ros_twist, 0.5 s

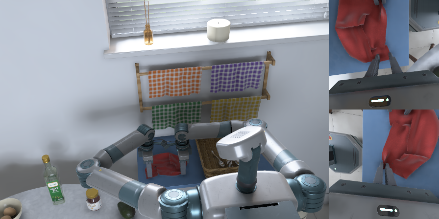R 571 148 13, 0 0 -100, 100 0 0, 8. L 585 319 19, 0 0 -100, -100 1 0, 34. Base. Camera -752 311 1364, 81 -5 -58, -10 -99 -5

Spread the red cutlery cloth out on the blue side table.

right_twist: {linear: {x: 0.000, y: 0.000, z: 0.000}, angular: {x: 0.00, y: 0.00, z: 0.00}}
right_gripper: {position: 0.006}
left_twist: {linear: {x: 0.000, y: 0.001, z: -0.009}, angular: {x: 0.01, y: 0.00, z: 0.02}}
left_gripper: {position: 0.034}
cmd_vel: {linear: {x: 0.000, y: 0.000}, angular: {z: 0.000}}
